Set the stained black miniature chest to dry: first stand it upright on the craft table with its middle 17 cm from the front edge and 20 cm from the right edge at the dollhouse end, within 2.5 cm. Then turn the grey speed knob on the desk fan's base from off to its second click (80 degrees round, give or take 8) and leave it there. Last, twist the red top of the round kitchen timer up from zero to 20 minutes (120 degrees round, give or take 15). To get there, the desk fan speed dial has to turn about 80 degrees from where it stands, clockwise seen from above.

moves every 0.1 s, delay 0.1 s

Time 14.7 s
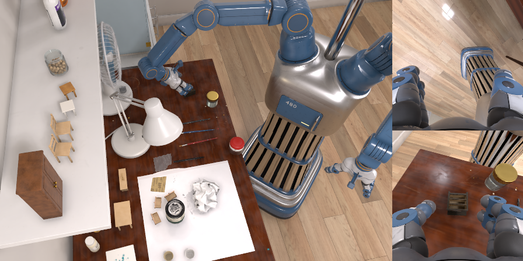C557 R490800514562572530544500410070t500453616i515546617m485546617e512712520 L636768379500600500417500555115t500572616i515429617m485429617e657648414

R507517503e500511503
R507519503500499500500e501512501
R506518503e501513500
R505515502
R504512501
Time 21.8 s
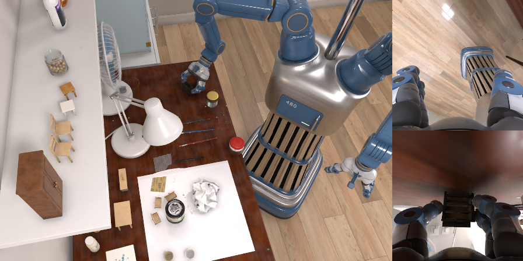C557 R499812519449569449571500430049t500464616i515533617m485537618e513701529 L636768379500600500417500555115t500572616i515429617m485429617e656648414

Rt500495500m500503499
Ri500504500m500501499
hold
R500498500t500498500i500503500m500501500
R501494501
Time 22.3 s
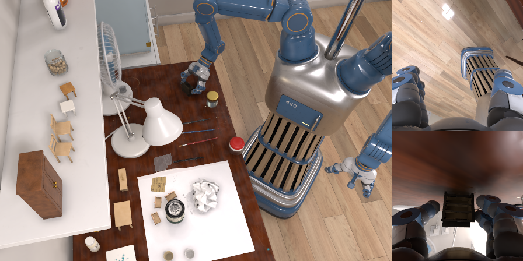C557 R499812519449569449571500430058t500459616i515539617m485540617e513700529 L636768379500600500417500555115t500572616i515429617m485429617e656648414

R502487502t500497500i500504500m500503500
R504479503501500499500
R505471505502500498500t500497500i500503500m500503500
R506464507504500496500
R506463506505500495500
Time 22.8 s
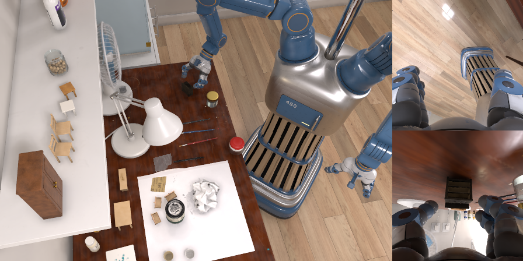C557 R501799522452573451571500430064t500456616i515542617m485543617e516685529 L636768379500600500417500555115t500572616i515429617m485429617e656648414

R505469505504500495500
R503480504503500496500
R501491502
R500498501501500500500
R500500500
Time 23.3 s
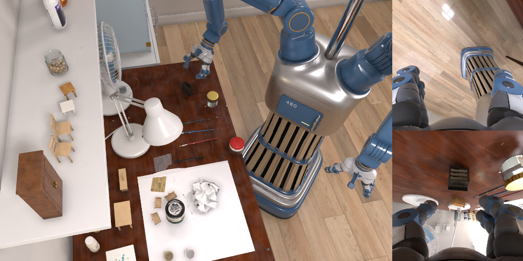C557 R502789523455578455571500430065t500456616i515543617m485543617e520673528 L636768379500600500417500555115t500572616i515429617m485429617e656648414

hold
hold
R491501499498500500500m500499500
R479503498497502500500t500503500i500498500m500497500
R466506496495503501500m500498500
R454507494493504501500t500502500
